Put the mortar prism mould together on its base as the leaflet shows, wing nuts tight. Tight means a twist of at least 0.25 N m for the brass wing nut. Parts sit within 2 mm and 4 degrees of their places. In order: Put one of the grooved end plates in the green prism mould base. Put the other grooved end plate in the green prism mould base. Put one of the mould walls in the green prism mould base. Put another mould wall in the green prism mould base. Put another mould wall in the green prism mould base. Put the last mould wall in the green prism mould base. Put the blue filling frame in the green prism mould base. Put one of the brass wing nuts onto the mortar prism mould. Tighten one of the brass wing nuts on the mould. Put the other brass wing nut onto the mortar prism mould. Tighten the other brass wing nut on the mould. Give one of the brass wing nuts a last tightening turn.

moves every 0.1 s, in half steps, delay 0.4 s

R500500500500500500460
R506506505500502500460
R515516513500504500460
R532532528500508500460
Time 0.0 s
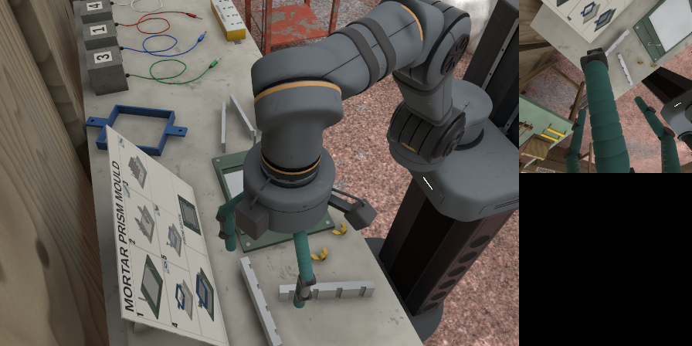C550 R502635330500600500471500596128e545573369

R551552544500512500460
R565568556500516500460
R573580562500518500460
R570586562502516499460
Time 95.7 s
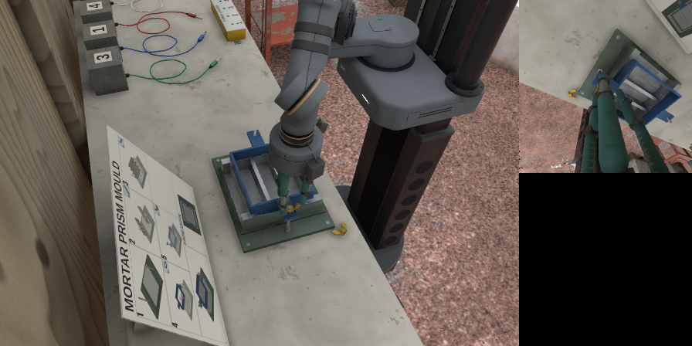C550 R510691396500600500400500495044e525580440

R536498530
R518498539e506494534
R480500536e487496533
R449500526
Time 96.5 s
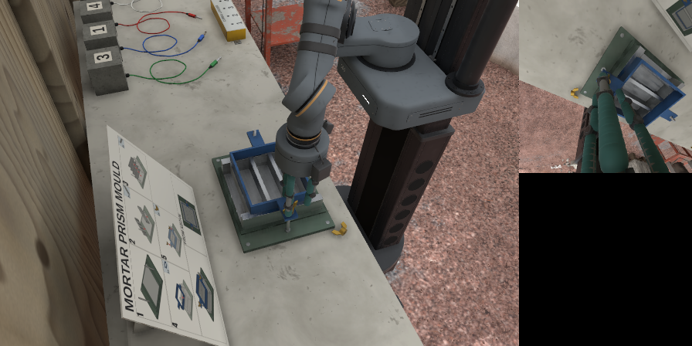C550 R512691397499600500400499495044e526580441

R541500501
R544498532
R513498540
R472500536
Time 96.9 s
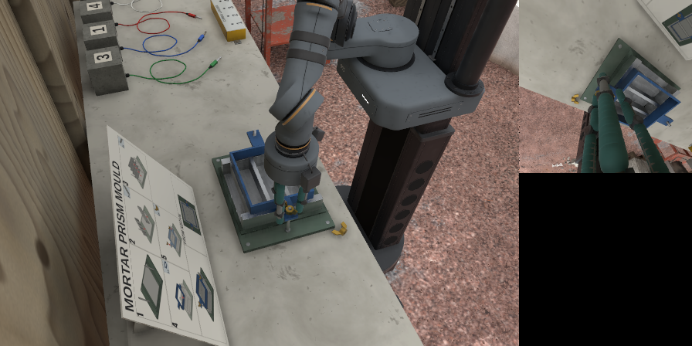C550 R511692390500600501400500495044e525583436

R454502515
R458502494
R482500463
R506500445
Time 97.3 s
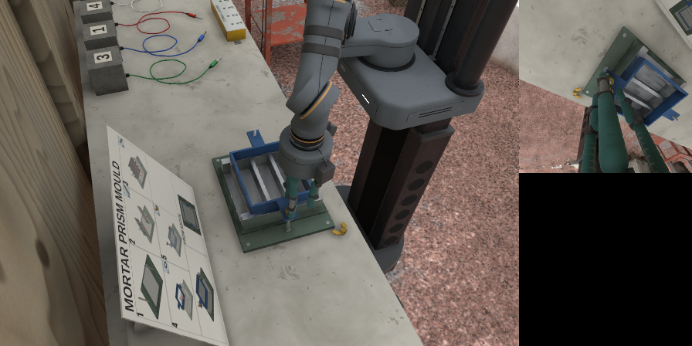C550 R516691395499600500400499495044e528580439

R530500467
R546500508
R536498533
R512498539
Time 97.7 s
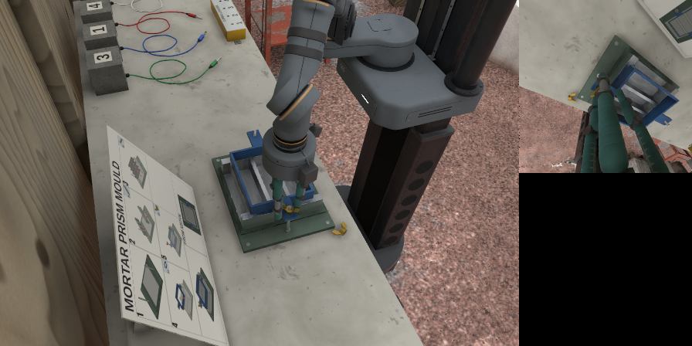C550 R510692393500600501400500495044e525582438

R474500532
R451502525500498497500
R471502502502486499500
R506500475500474500500
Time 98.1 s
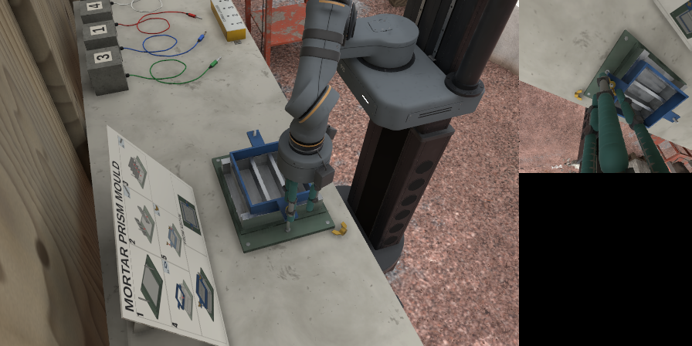C550 R517692395499600500400499495044e528580439

R518500471501478502500
R510500487501492502500
hold
hold
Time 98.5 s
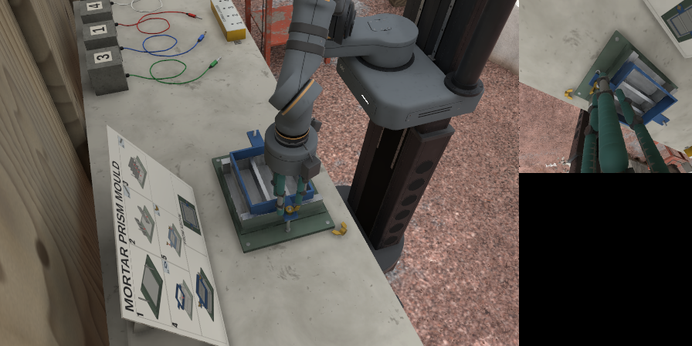C550 R511692396500600500401500488044e525581441

hold
hold
R500500497
R500500497
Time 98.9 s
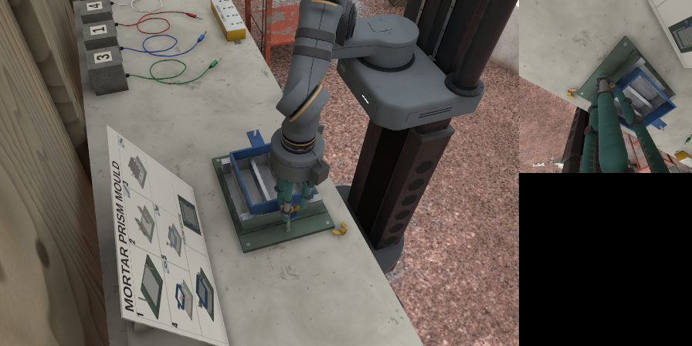C550 R513692394499600500402499481044e526581438

hold
hold
hold
hold
